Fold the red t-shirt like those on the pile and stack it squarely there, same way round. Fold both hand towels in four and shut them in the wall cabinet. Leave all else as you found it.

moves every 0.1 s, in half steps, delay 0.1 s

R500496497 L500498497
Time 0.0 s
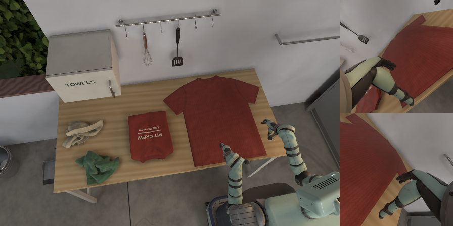C562 R650836401500600500481500598080t513490603i518589604m503590605e687830324 L580829359500600500519500402081t513510603i518411604m503410605e587835283

L486492500501492502500e487500506
L461482503502478503500e467500518
R499498498 L446474506503470505500e454500525
L442474508503468505500e453498528
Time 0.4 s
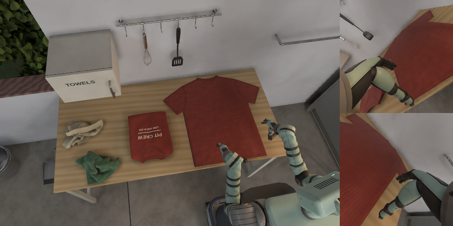C562 R650836401500600500481500598080t513490603i518589604m503590605e687830324 L573827360498600501532502405081t513510603i518411604m503410605e582835286

L442474508503468505500e453494528
L444472507505468507500e459492526
L444472507505468507500e475492527
L444474507505468507500e489492530
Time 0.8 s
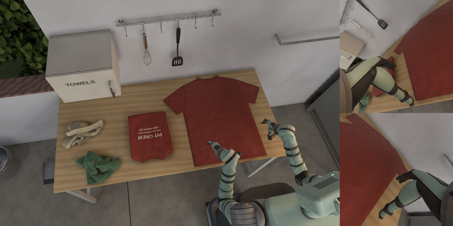C562 R650836401500600500481500598080t513490603i518589604m503590605e687830324 L560821362494600503554506416081t513510603i518411604m503410605e574833292

L444474507505468507500e492490530
L444474507505468507500e490488531
L444472507505468507500e486486532
L443474506503468505500e483486531
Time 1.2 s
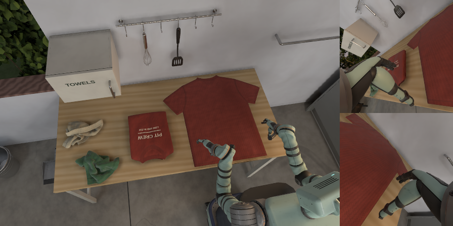C562 R650836401500600500481500598080t513490603i518589604m503590605e687830324 L549817364489599504570510430081t513510603i518411604m503410605e573832297

L446474506503468505500
L446474506505468507500
L444472507503468508500
L444472507503468508500
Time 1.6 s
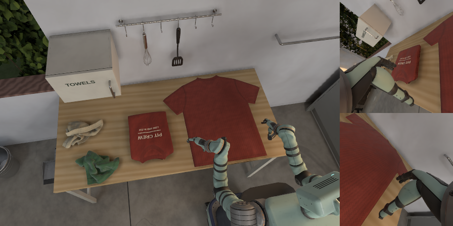C562 R650836401500600500481500598080t513490603i518589604m503590605e687830324 L534811366484599503587515452081t513510603i518411604m503410605e569827307

L444474507505468507500
L444474507505468507500
L444474507505470507500
L445474509505470507500
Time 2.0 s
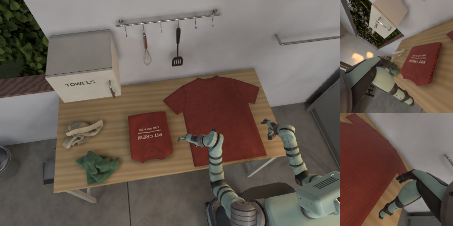C562 R650836401500600500481500598080t513490603i518589604m503590605e687830324 L521806368480598501595520475081t513510603i518411604m503410605e564822314

L445474509505468507500
L446474506505468507500
L446472506505468507500
L444472507503468505500
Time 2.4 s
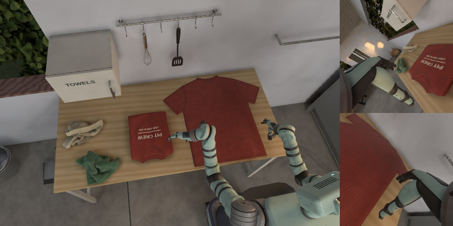C562 R650836401500600500481500598080t513490603i518589604m503590605e687830324 L509800371476597499597524499081t513510603i518411604m503410605e559815321

L459478504503478505500
L484490501502490503500
hold
hold
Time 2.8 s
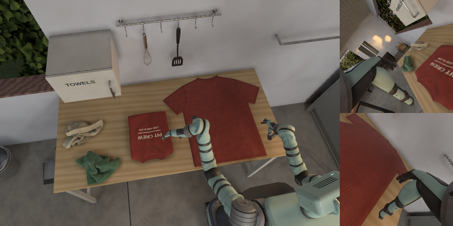C562 R650836401500600500481500598080t513490603i518589604m503590605e687830324 L503798372475597497596526510081t513510603i518411604m503410605e557812324

hold
hold
L503496498
L502494496
Le492500499
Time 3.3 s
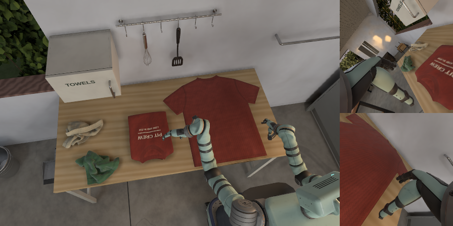C562 R650836401500600500481500598080t513490603i518589604m503590605e687830324 L503798371474597497596526510081t513510603i518411604m503410605e557812324

hold
hold
hold
hold
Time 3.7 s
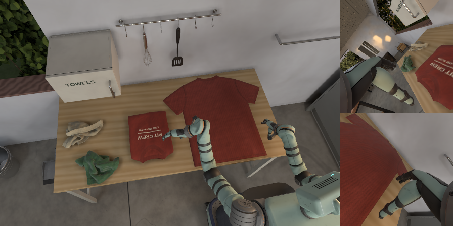C562 R650836401500600500481500598080t513490603i518589604m503590605e687830324 L503798371474597497596526510081t513510603i518411604m503410605e556812323

B500501496
B501503489
B501505481
B501507473
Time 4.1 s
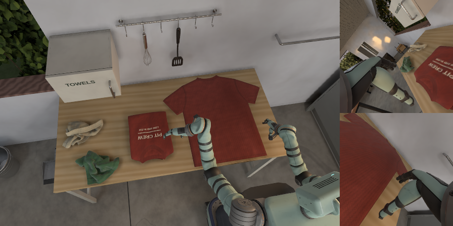C562 R653836401500600500484500599080t513490603i518589604m503590605e687830322 L505798375474597498596526507081t513510603i518411604m503410605e556812326

B502508466
B502510459
B502512453
B503513447
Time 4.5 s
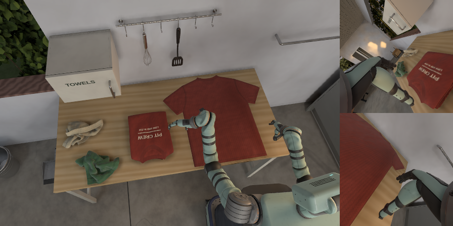C562 R664836398500600500497500600080t513490603i518589604m503590605e688830316 L514798391474597501596526495081t513510603i518411604m503410605e559812335

B504514441
B504516436
B504517431
B505517427
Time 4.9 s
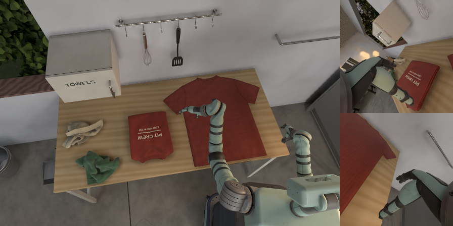C562 R678836392500600500513500599080t513490603i518589604m503590605e689830309 L529798410475597505594526479081t513510603i518411604m503410605e563812346

B505518425
B505519422
B505520419
B505520418
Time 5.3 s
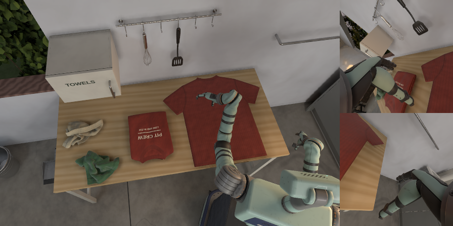C562 R698836378500600500539500592080t513490603i518589604m503590605e686830293 L559798435477597512585526455081t513510603i518411604m503410605e576812366

B505520418
B505520418
B505520419
B505520420
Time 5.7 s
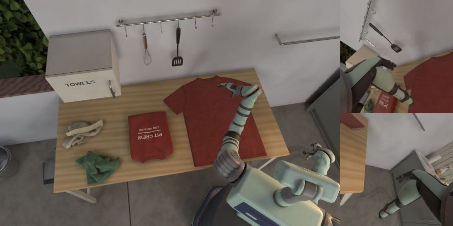C562 R713836360500600500561500579080t513490603i518589604m503590605e680830281 L593798450481597517571526435081t513510603i518411604m503410605e592812379

B505519422
B505518426
B504517430
B504516433
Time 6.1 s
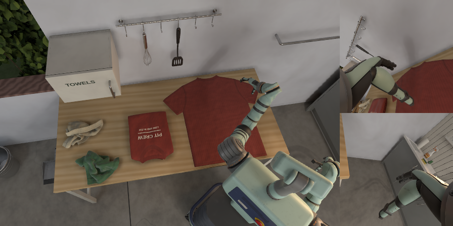C562 R722836341500600500577500563080t513490603i518589604m503590605e672830272 L626798456485597521555526420081t513510603i518411604m503410605e609812387

B504515438
B503514444
B503513449
B503511456
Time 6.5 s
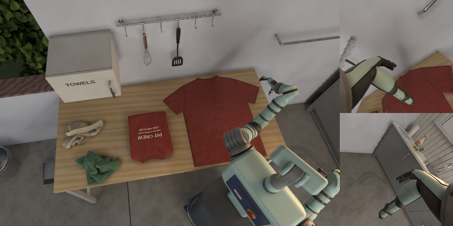C562 R726836327500600500586500550080t513490603i518589604m503590605e666830268 L649798456489597523541526413081t513510603i518411604m503410605e620812390

B502509463
B501507469
B501506476
B501504484
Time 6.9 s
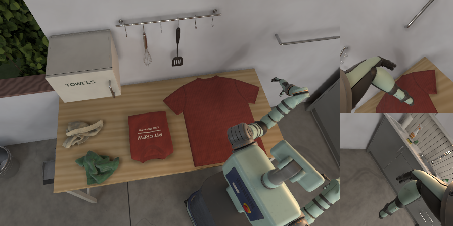C562 R727836317500600500591500540080t513490603i518589604m503590605e661830264 L665798454491597524531526409081t513510603i518411604m503410605e629812392

B501502492
hold
hold
hold
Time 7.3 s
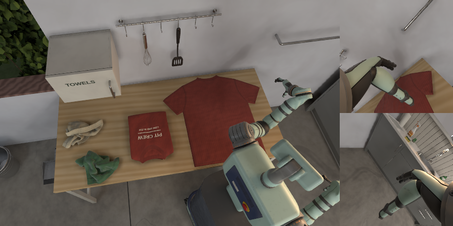C562 R727836315500600500592500538080t513490603i518589604m503590605e659830264 L668798453492597525529526408081t513510603i518411604m503410605e632812392

hold
R499500498e507502493 L499500498e505502494
R499512498e520510476 L499512498e517514479
R499526498e532522466 L499526498e526528467
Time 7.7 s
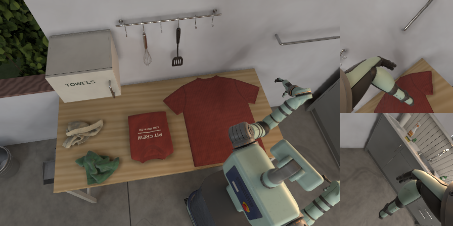C562 R727838315500600500592500538080t513490603i518589604m503590605e661831261 L668799453492597524530526408081t513510603i518411604m503410605e633813390

R500538497e535532463 L500538497e528540466
R500548497e534536464 L500546497e526544467
R499550498501500502500e525538473 L499548498e523544470
R497544500e515540487 L497544500501500502500e522542475
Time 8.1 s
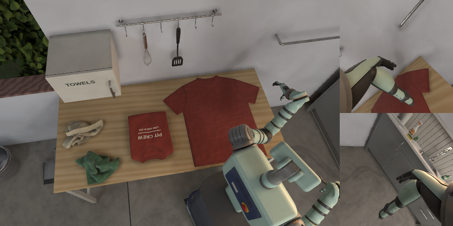C562 R728847315500600499592501538080t513490603i518589604m503590605e666836255 L668809453492597524530525408081t513510603i518411604m503410605e637820384

R496538501e509544499 L497538500e521540481
R497534500e508544501 L497536500500500500500e521540485
R499534498e513542498 L499536498e521538485
R499538498e512542496 L499536498e521538485
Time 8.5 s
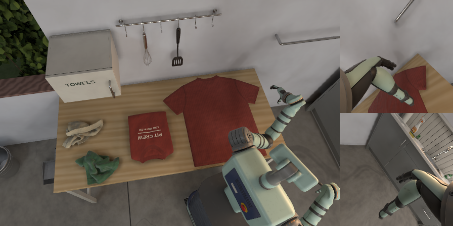C562 R727858315499600500592501538080t513490603i518589604m503590605e669848252 L668820453492597524529526408081t513510603i518411604m503410605e643832378

R499540498e509544499 L499538498e520538484
R499536498e507546503 L499534498e523536484
R497534500e506546505 L496534498e525536483
R497532500e506548508 L496532498e528534481
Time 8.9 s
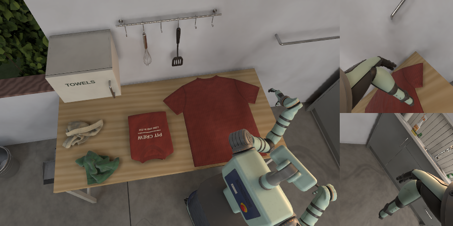C562 R727867315499600500592501538080t513490603i518589604m503590605e670859252 L668828453492597524529526408081t513510603i518411604m503410605e648840374

R499522498e507548514 L497522500e533528484
R499508498e508532511 L497508500e529510485
L498498497502500499500e517496486
R497494500499500498500
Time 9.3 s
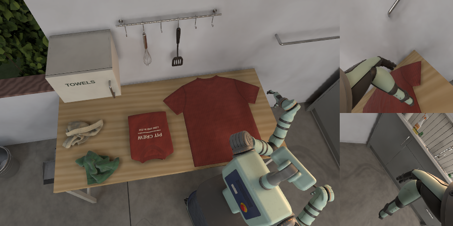C562 R728870315499600500592501538080t513490603i518589604m503590605e671866255 L668831453492597525529526408081t513510603i518411604m503410605e654843370

hold
hold
hold
R477494523500486500500t500503501i500498501m500499500 L499512520496508501500t500497501i500502501m500501500e492508523
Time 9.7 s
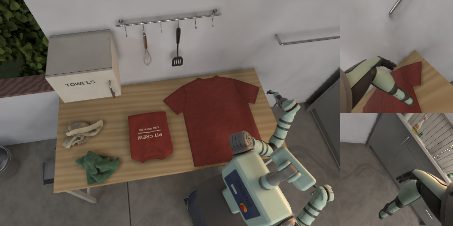C562 R727870315500600500592500538080t513490603i518589604m503590605e671866254 L668831453492597525529526408081t513510603i518411604m503410605e653843370

R453488548500472500500t500512503i500492502m500496500 L496522539493516500500t500489503i500507502m500504501e480516545
R442484560500466500500t500504501i500496501m500495500e507496517 L493528549493520500500t500496501i500504501m500504500e473518553
R442484560500466500500t500510502i500494501m500495500e525488507 L494528548493520500500t500489502i500507502m500505500e471516549
R443484559501466502500t500499499i500500499m500498500e525486512 L495526545493520500500t500501499i500500499m500500499e476512543
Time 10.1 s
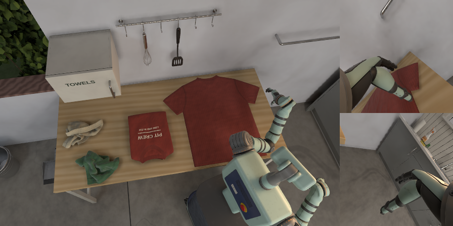C562 R718867326500600499583500556075t513497605i518583606m503586605e672865257 L668836461494598521518522404076t513504605i518416606m503414606e650846378

R445486558501466502500t500502499i500496499m500495500e518490522 L496526544493520497500t500499499i500503499m500504499e480506538
R444486556501466502500m500495500e529482517 L496526544492520499500t500496500i500503500m500503500
R444484556501468502500t500507501i500495501m500496500e533480519 L495526545493520500500t500483501i500510502m500508501
R446484555501468502500t500501500i500497500e522484528 L496526544494520499500t500498500i500502500m500504501
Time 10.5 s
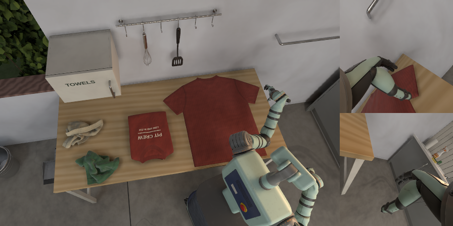C562 R706865339500600499566500575068t513499605i518579605m503581605e677862261 L667843471497599515503516401069t513500605i518420606m504418605e646847387

R445484558501466502500t500504500i500495500m500495500e524480532 L496526544494520499500t500497500i500503500
R445484558501466502500t500501499e532474532 L495524545493518500500t500489499i500509499m500505499
R446484555501468502500t500502499i500495500m500495500e538466530 L495524545493518500500t500501499i500499499
R446484555503468500500t500504500m500495500e537464533 L496524544493520497500t500502499i500501499m500504500
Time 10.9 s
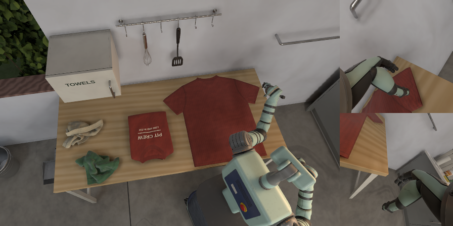C562 R693861353500600499543501590059t513503604i518574605m504576605e685856269 L667850483498600509487509401049t513488605i518429606m504425605e641847397

R444484556503466500500t500505500i500495500m500495500e540456536 L496524544493520497500t500496499i500503499m500505500
R444484556501466502500t500506500m500495500e542448539 L496524544493520500500t501485498i500511499m500507500
R446486555501466502500t500504500m500499500e539442541 L496524544493520500500t500498500i500503500m500504500
R441494551501468502500t500514499i500491499m500495499e531448542 L496524544494520499500
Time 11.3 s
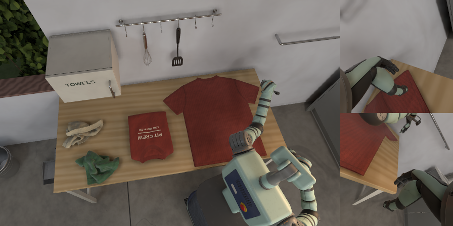C562 R682859365500600499521501598049t513508604i518569605m504571605e691848276 L667856492499600504474504404040t513484604i518433605m504430605e637845405

R434502546501472502500t500501500i500499500m500498500e520456542 L497524541494518499500i500498500m500501500
R432508542501472502500e499474544 L496524529496514501500
R432508542503472500500 L498520518499508498500
R432508542503472500500 L499518508500504500500
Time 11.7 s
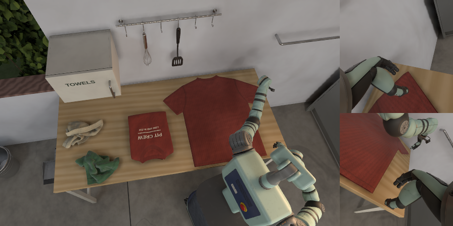C562 R668860375500600499499501600043t513512604i518567605m504568605e695839286 L666862500499600500462499407046t513490605i518432605m504431605e632841413

R438508541501474502500t500499500i500501500 L500518500500502500500
R461516525500484500500 L499520498
R487526506 L499520498
R498530497 L500518497
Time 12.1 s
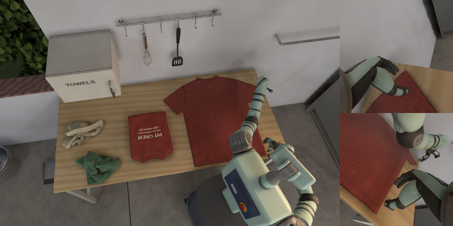C562 R657865383500600499484501599046t513510604i518568605m504569605e689839294 L666868501500600499461499408046t513490605i518432605m504432605e630841414

R499530496 L500518497
R498528497 L499520498
R499526498 L498518501
R499516498
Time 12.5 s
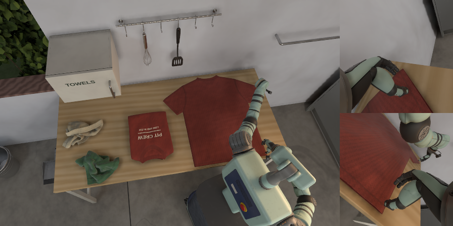C562 R657872383500600499484501599046t513510604i518568605m504569605e687842292 L667873501500600500461499408046t513490605i518432605m504432605e628843414

hold
L499496496
L499496496
hold
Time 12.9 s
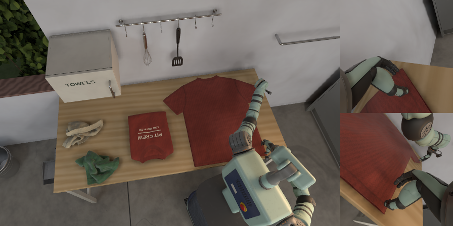C562 R657873383500600500484500599046t513510604i518568605m504569605e687843292 L667873501500600500461499408046t513490605i518432605m504432605e628843414

hold
R499496496
R499494496 L500494497
hold
L498494497
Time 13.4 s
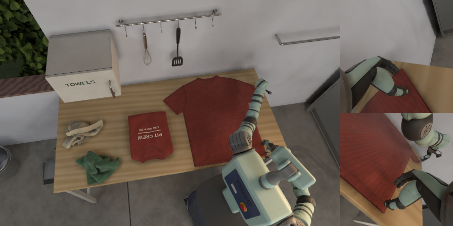C562 R657873382500600500484500599046t513510604i518568605m504569605e687842292 L667873501500600500461499408046t513490605i518432605m504432605e628843414

hold
hold
Le512494496
L499494498e537484487
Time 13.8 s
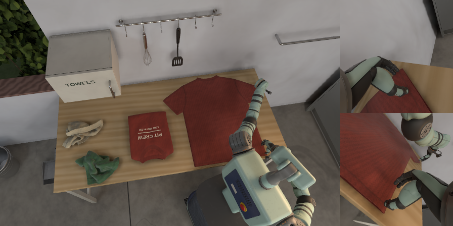C562 R657873382500600500484500599046t513510604i518568605m504569605e687842292 L667873501500600500461499408046t513490605i518432605m504432605e629842414

Le553474482
Le555468481
Le552462483
Le548456489
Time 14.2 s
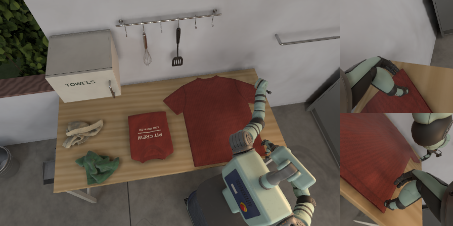C562 R658873382500600500484500599046t513510604i518568605m504569605e687843292 L667873502500600500461500408046t513490605i518432605m504432605e641836410

Le543452492
Le538450495
Le528456498
hold
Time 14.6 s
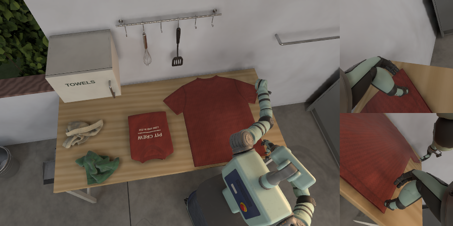C562 R657873382500600500484500599046t513510604i518568605m504569605e687843292 L667873501500600500461500408046t513490605i518432605m504432605e648828408

hold
L498496497
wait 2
R498500497 L500500497
R498506497 L500504497
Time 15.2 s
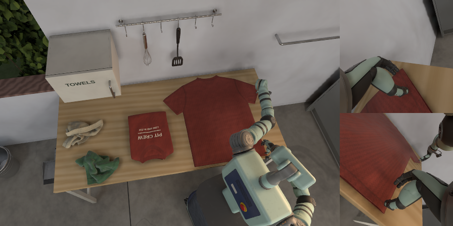C562 R657873382500600500484500599046t513510604i518568605m504569605e687843292 L667873501500600500461499408046t513490605i518432605m504432605e650825408

R500508497 L498506497
R500508497 L498506497
R499508498 L498506497
R498508497 L499506498
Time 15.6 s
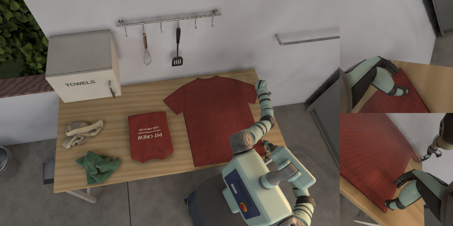C562 R658875382500600500484500599046t513510604i518568605m504569605e687844292 L667875501499600499461499408046t513490605i518432605m504432605e649827408

R498504497 L499504498
hold
hold
R499500498 L499498496
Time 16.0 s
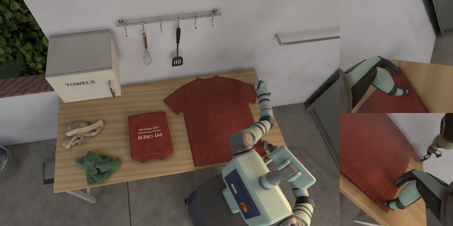C562 R657876382500600500484500599046t513510604i518568605m504569605e686844291 L667877501500600500461499408046t513490605i518432605m504432605e648827408

R499502498 L499500496
R500502497 L498502497
R500502497 L499502498
R498502497
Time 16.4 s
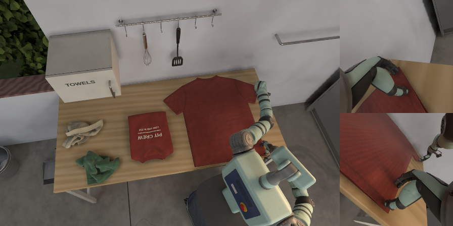C562 R658877382500600500484500599046t513510604i518568605m504569605e686844291 L667878501500600500461499408046t513490605i518432605m504432605e648828408

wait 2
Li500499501
Lt500499500m500499501
hold
R499500498t500502500i500498500m500498500 L498500497t500498499i500501500m500501500
R500500500t500509500i500494500m500497500 L498502497t500491499i500506499m500503499
R500500503t501520497i500487499m500493499 L497502495t501479496i500514497m500507498
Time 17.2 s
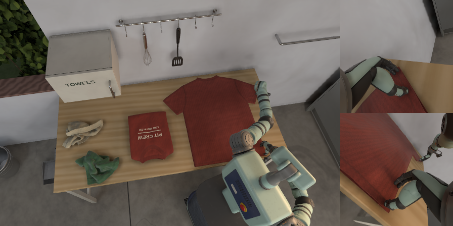C562 R657878382500600500484500599045t513510604i518568605m504568605e686845291 L667878501500600500461500408045t513489604i518432606m504432605e648828408

R498500504t503532491i499479496m500489498 L497500492t503468491i499522495m500512497
Rt504535486i499476493m500486496 L497500492t503466488i499523494m500514497
R501498502t502523490m500488497 L497498492t502477491i500516495m500512498
R500496503t500508498i500492498m500493499 L497496492t501492497i500508498
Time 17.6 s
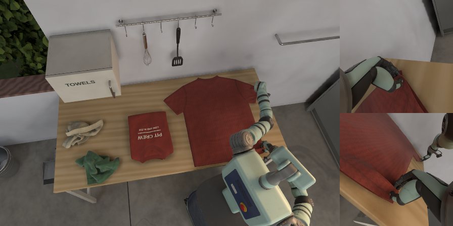C562 R657878383500600500484500599004t515537599i517550602m504558603e686844292 L666878501500600500461500408004t515463598i517450602m504443603e648829407

Rt500502500i500494499m500498501 L497496492t500498500i500506499m500502501
R498498501t499493504i501500501m500503502 L497496492t499507503i500500501m500497502
R498498504t498485505i501505502m500505503 L497496492t498515505i500494502m500494503
Ri501505502m500503502 L497498492t498515505i500495502m500497502
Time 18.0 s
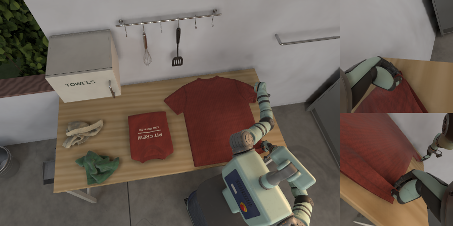C562 R657878384500600500484500599001t514537600i517550603m504552603e685844293 L666878500500600500461500408001t514462599i517450603m504448603e649829406

R497496502t499489503 L495498493i500495502
R498498504t500497501 L495498493t500503502m500500501
Rt500503500i500499500 L498500494t500497500i501500500
R500500503t502516496i500492498m500496499 L498500494t502483495i500509497m500504498
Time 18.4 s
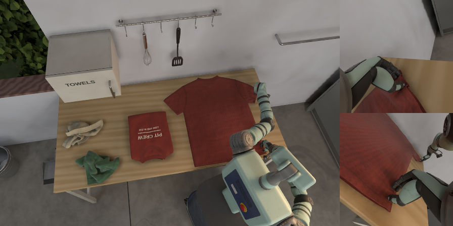C562 R657878385500600500484500599018t512524604i518554605m504555605e685844294 L666878498500600500461500408018t512475604i517446605m504445605e650829405

R498500504t503528489i499484494m500492497 L497500492t503471487i499518493m500509496
R498498504t505533482i499479490m500488495 L497500492t505468483i499521491m500511495
R500496503t504526485m500490496 Lt504476486m500509497
R498496501e505490504 L495498493i500518492
